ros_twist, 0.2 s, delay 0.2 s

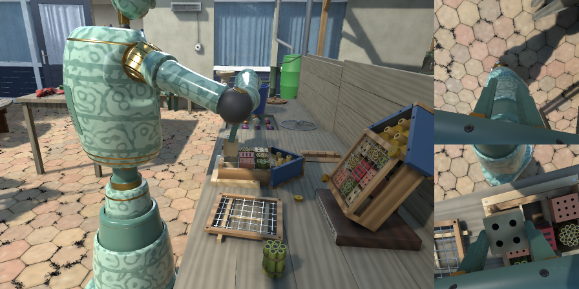R 347 -261 174, -20 13 -97, 58 81 -1, 52. L 344 330 161, 0 -1 -100, 54 -84 0, 29. Base. Camera -208 -1124 514, 47 82 -34, 87 -49 1

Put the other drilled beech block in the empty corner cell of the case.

right_twist: {linear: {x: 0.001, y: 0.002, z: -0.007}, angular: {x: 0.00, y: 0.00, z: 0.00}}
right_gripper: {position: 0.042}
left_twist: {linear: {x: 0.000, y: 0.000, z: 0.000}, angular: {x: 0.00, y: 0.00, z: 0.00}}
left_gripper: {position: 0.029}
cmd_vel: {linear: {x: 0.000, y: 0.000}, angular: {z: 0.00}}
